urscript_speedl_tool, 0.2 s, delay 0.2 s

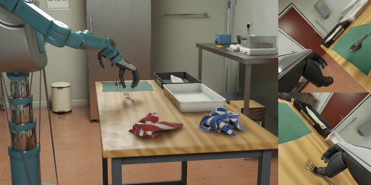R -55 374 1918, 0 100 0, 97 0 24, 26, tips 15 26 125, 21 67 126, 4 67 126. L -197 345 2420, 17 98 0, -98 17 1, 40, tips 15 -19 125, 21 -74 125, 4 -74 125. Base. Camera 437, 0 21 98, 100 1 0

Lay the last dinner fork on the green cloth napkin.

speedl(in_tool([-0.068, -0.003, 0.039, 0.00, 0.00, -0.04]), a=5) # right
rq_move(186) # right
set_thumb([0.000, 0.000, 0.000]) # right
set_index([0.000, 0.000, 0.000]) # right
set_middle([0.000, 0.000, 0.000]) # right
speedl(in_tool([0.000, 0.000, 0.000, 0.00, 0.00, 0.00]), a=5) # left
rq_move(149) # left
set_thumb([0.000, 0.000, 0.000]) # left
set_index([0.000, 0.000, 0.000]) # left
set_middle([0.000, 0.000, 0.000]) # left
set_base([0.000, 0.000, 0.00])
